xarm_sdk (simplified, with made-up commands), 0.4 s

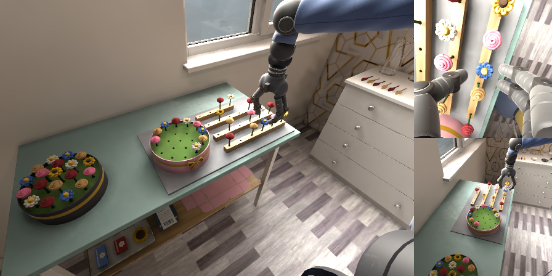R 690 -458 121, 0 0 -100, -91 -41 0, 52, tips 0 -38 177, 15 36 179, -15 36 178. Base. Camera 135 -32 596, 70 -22 -68, -30 -96 0
arm.set_servo_cartesian([690.4, -458.4, 121.0, -179.7, 0.0, -65.5])
arm.set_gripper_position(290)
arm.move_thumb(0.0, -37.9, 176.8)
arm.move_index(15.2, 36.4, 178.6)
arm.move_middle(-15.2, 36.5, 178.0)
base.move(0.0, 0.0, 0.0)

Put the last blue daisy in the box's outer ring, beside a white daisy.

arm.set_servo_cartesian([687.5, -457.1, 101.9, -179.7, -0.1, -65.5])
arm.set_gripper_position(173)
arm.move_thumb(0.0, -25.9, 176.8)
arm.move_index(15.2, 23.4, 178.6)
arm.move_middle(-15.2, 24.5, 178.0)
base.move(0.0, -0.1, 0.0)
